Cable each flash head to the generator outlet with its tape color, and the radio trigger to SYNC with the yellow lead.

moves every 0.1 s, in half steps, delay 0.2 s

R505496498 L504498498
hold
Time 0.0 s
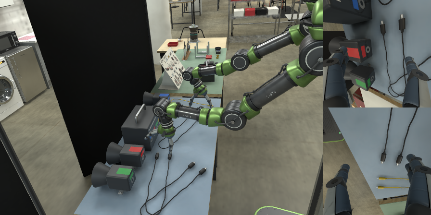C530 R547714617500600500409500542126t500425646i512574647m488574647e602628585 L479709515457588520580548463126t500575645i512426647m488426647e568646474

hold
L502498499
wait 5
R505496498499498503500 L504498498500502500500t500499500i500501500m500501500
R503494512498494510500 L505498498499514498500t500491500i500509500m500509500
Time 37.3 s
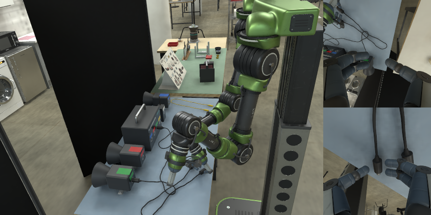C530 R533744496512598515435496576031t500475630i512524631m488524631e581674554 L497675424482593531469525408032t500525630i512476630m488476630e565678457

hold
hold
Rt500499500
hold
hold
R502502502t500504501i500495500m500495500
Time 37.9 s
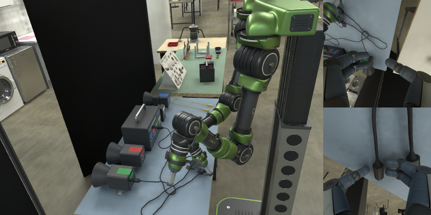C530 R533748496512598514436497577031t500476629i512524631m488524631e581674554 L497675424482593531469525408032t500525630i512476630m488476630e565678457

R505502503
Ri500495500m500495500
Rt500505500i500495500m500495500
Rt500505500i500495500m500495500
R503500503i500495500m500495500
R500486502502494500500t500501500i500499500m500499499
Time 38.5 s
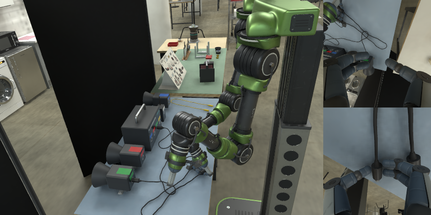C530 R533748496512598514436497577020t500481629i512518631m488518631e581674554 L497675423482593531469525408032t500525630i512476630m488476630e565678457

R498470502502486502500t500509494i500493496m500493496
R490450502505470503500t500518487i500486492m500486492
R480440504506454507500t500523481i500481488m500482488
R467440509503442514500t500518487i500484491m500485491
R456444514501436520500t500514493i500486493m500486493
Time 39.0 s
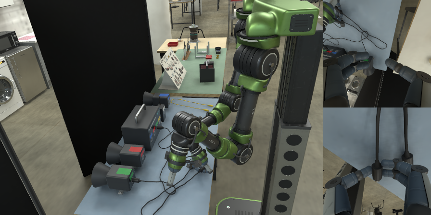C530 R532743496510598517429495570015t500484627i512516630m488516630e581674553 L497675424482593531469525408032t500525630i512476630m488476630e565678457

R451452519495438532500t500513494
R447460520490442539500t500514493i500485492m500485492
R444468523489442543500t500514493i500486492m500486492
R440474524493438543500
R434478523501434539500
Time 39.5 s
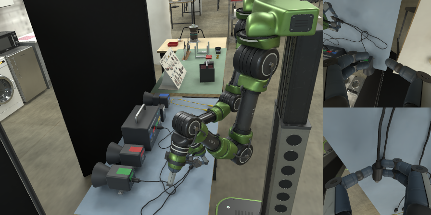C530 R522733499484598513408480534014t500484627i512516630m488516630e581673552 L497675423482593531469525408032t500525630i512476630m488476630e565678457

R428482525506428536500
R421486524513424530500
R418488527518418525500t500516491i500484491m500484491
R412490528523416513500t500518489i500482490m500483490
R408494529526416504500t500520487i500481488m500481489
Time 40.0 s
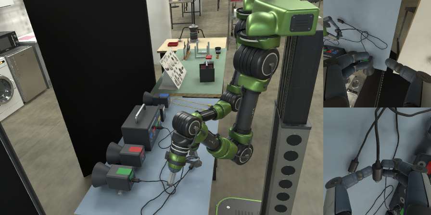C530 R506729504456590499411456488015t500484627i512516630m488516630e583675555 L497675423482593531469525408032t500525630i512476630m488476630e565678457

R404498530527418492500
R402504528523422484500t500519487
R400508531514422489500m500481488
R402514530503422497500
R412520530497426503500
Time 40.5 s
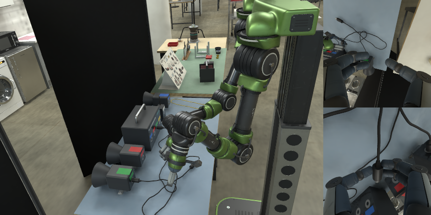C530 R486729509461591488434463434014t500485627i512516630m488516630e571670551 L497675423482593531469525408032t500525630i512476630m488476630e565678457

R424522527493434506500
R441522522493448506500
R458520516493462504500
R476512510495476503500
Rt500517490m500482489
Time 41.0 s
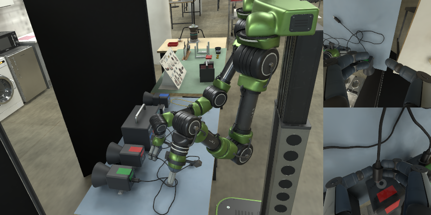C530 R469733514470590470471461412014t500485627i512516630m488516630e559664551 L497675424482593531469525408032t500525630i512476630m488476630e565678457

R498500502t500514493i500484491m500484491
Rt500512494i500486491m500486492
hold
Rt500513493
hold
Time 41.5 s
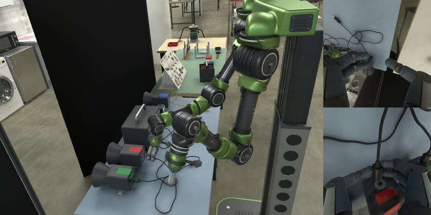C530 R467734514472590466479459411014t500484628i512516630m488515630e557662552 L497675423482593531469525408032t500525630i512476630m488476630e565678457

hold
R503498503
hold
hold
hold
hold
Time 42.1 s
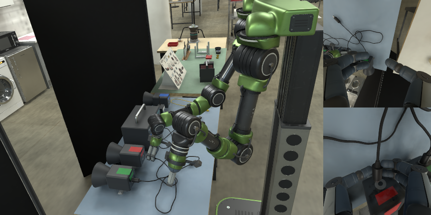C530 R467735515472590466479459411014t500484628i512515630m488515630e557663552 L497675423482593531469525408032t500525630i512476630m488476630e565678457

R500498500500492500500
R500496500500486500500
R500496498500480500500
R498496498500480500500
R492496500500484500500
R488496503
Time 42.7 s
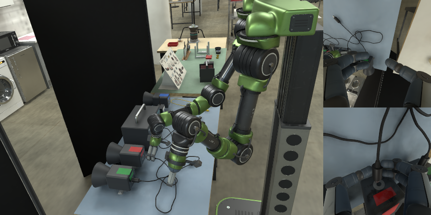C530 R466734514475590464485459410014t500484628i512515630m488515630e557662552 L497675423482593531469525408032t500525630i512476630m488476630e565678457

R487496505
R487498507
R487498507
R487498505
R487498505
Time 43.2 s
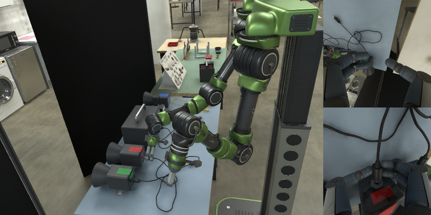C530 R464734515477590463490460409014t500484628i512515630m488515630e554660552 L497675423482593531469525408032t500525630i512476630m488476630e565678457

R487498505
hold
R493496504t500516491i500484491m500485491
Rt500518489i500483489m500483490
Rt500520487i500481488m500481488
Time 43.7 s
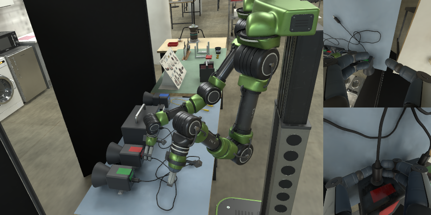C530 R462734515477590463490460409014t500484628i512516630m488515630e551658552 L498675423482593531469525408032t500525630i512476630m488476630e565678457

hold
hold
R495498503
R487498505
R481498506
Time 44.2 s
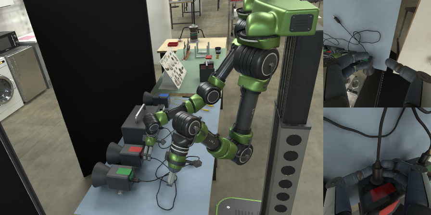C530 R461734515477590463490460409014t500484628i512515629m488515630e551658552 L497675423482593531469525408032t500525630i512476630m488476630e565678457

R477496509
R476496510
R476496510t500521484i500482490m500482490
hold
hold
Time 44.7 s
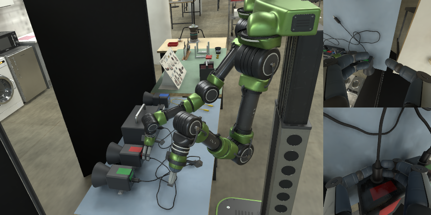C530 R459734515477590463490460409014t500484627i512516629m488515629e548655551 L498675423482593531469525408032t500525630i512476630m488476630e565678457

R489494505
R497494503
R502496502
R506496501
hold
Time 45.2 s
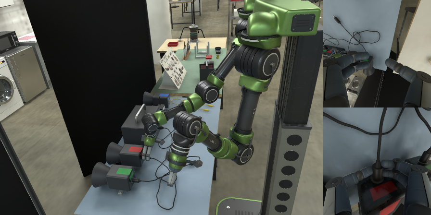C530 R459734515477590463490460409014t500485627i512516630m488515629e549656551 L497675423482593531469525408032t500525630i512476630m488476630e565678457

hold
hold
hold
Rt500518487i500484491m500484491
Rt500520485i500482490m500482490
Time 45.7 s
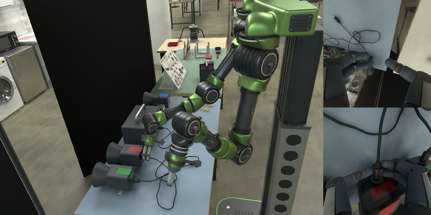C530 R459734515477590463490459409014t500485627i512516630m488515630e549657552 L497675424482593531469525408032t500525630i512476630m488476630e565678457

Rt500511494i500490496m500490496
Rt500501500i500499500m500499500
R502496502t500499500i500501500m500501500
Rt500498499i500502499m500502499
R508486500500502500500t500497499i500503499m500503499
R520462498500504500500t500494500i500506500m500506500
R536438494504518499500t500493501i500506500m500506500
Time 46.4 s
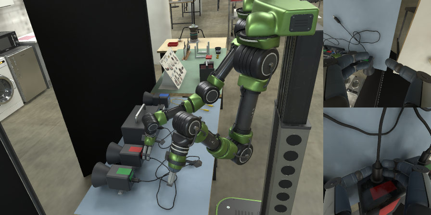C530 R459734515477590463490460409018t500482628i512518630m488517630e549657551 L497675424482593531469525408032t500525630i512476630m488476630e565678457

R552422492506540499500t500494502i500504501m500505501
R565422489508562498500t500498502
R576432491506576501500
R581448494499580506500
R584464497488578519500
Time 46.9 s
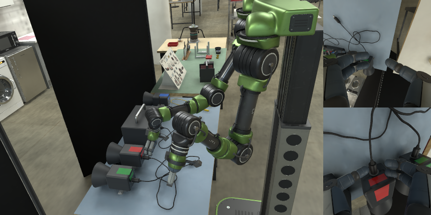C530 R466723514471591470474462411032t500474629i512523630m488524630e557662551 L497675424482593531469525408032t500525630i512476630m488476630e565678457

R584476501477578526500
R588486500469580526500
R586490501465584516500
R584498501462586505500
R578504501461588492500
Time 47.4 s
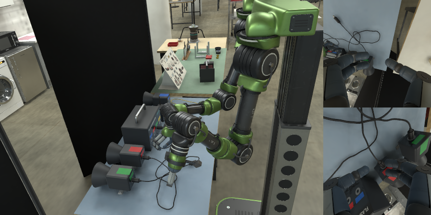C530 R482715513448584485436449442032t500475630i512524631m488524631e574672555 L497675423482593531469525408032t500525630i512476630m488476630e565678457

R574510502463588482500
R570512501468586475500
R568516503472584467500
R564518502477580462500
R560524503482576457500
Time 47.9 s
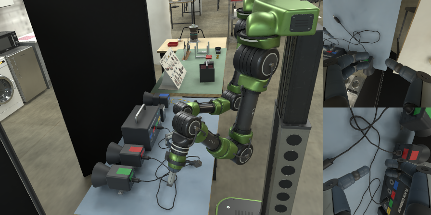C530 R498716513445584498416446504032t500475630i512524631m488524631e585676561 L497675423482593531469525408032t500525630i512476630m488476630e565678457

R558528503489572453500
R556532502497568449500
R552538503502562446500
R548542502510556444500
R544550502509554451500
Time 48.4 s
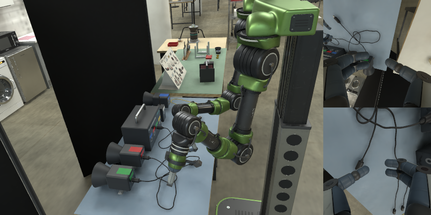C530 R512722514479597511422477558032t500475630i512524631m488524631e583676561 L497675424482593531469525408032t500525630i512476630m488476630e565678457

R540554503504558464500
R534558505497558478500
R524558505495554489500
R515546505495540495500
R509528502496524499500
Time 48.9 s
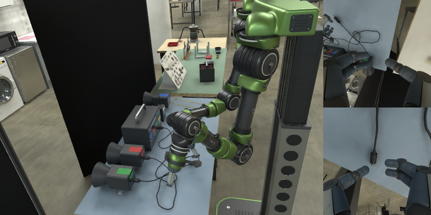C530 R520732514512598516444493583032t500475630i512524631m488524631e580675560 L497675423482593531469525408032t500525630i512476630m488476630e565678457

hold
hold
R502500502
hold
hold
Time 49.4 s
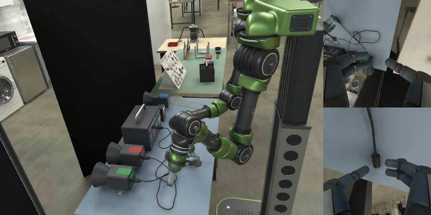C530 R521738514517598511460497592032t500475630i512524631m488524631e583676562 L497675424482593531469525408032t500525630i512476630m488476630e565678457

hold
R504514501
R506530499500500502500
R506542499
R506544499
R504536501
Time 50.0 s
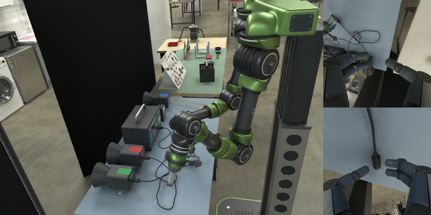C530 R522740514516598511460497592032t500475630i512524631m488524631e583676562 L497675424482593531469525408032t500525630i512476630m488476630e565678457

R502528502
R502516502
R502508502
hold
hold
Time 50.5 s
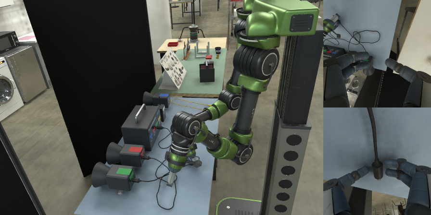C530 R522747514516598511460496591031t500475629i512524631m488524631e582676562 L497675424482593531469525408032t500525630i512476630m488476630e565678457

Rt500504500i500496500m500496500
R502504502i500495500m500495500
Rt500504500i500495500m500495500
Rt500504501i500495500m500495500
Rt500504501i500495500m500495500
R503500503t500504501i500495500m500495500
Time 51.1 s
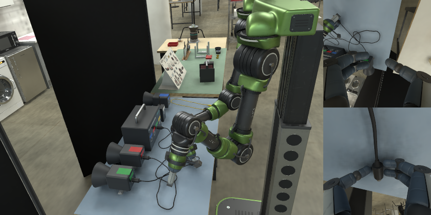C530 R522748514516598511460496591024t500479629i512520631m488520631e582676562 L497675423482593531469525408032t500525630i512476630m488476630e565678457

R503484505502494500500t500500501i500499500m500499500
R502464508502486500500t500509494i500494496m500494496
R497438513500468500500t500518487i500487492m500487492
R492420520498452502500t500519486i500486492m500486492
R487418532497444513500t500516491i500487494m500487494
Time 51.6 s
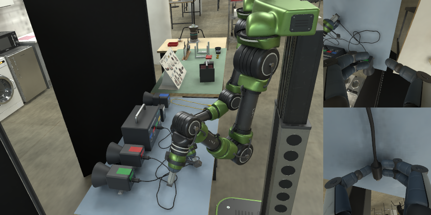C530 R522746514515598512457496590018t500481630i512516631m488517631e582676562 L497675424482593531469525408032t500525630i512476630m488476630e565678457

R483426543492446528500t500516490i500485492m500485492
R481440551489450541500t500518489i500483491m500483491
R480450558489454550500t500520486i500481489m500481489
R479458560494452553500
R477464561500448553500m500482490
